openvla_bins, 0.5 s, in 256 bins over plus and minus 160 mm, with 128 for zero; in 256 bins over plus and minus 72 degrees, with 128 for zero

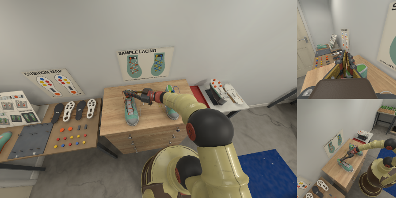R -153 -45 777, -95 -14 27, 28 -77 57, 2. Camera 1735, 1 -58 -82

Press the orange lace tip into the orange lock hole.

130 129 132 128 128 128 0
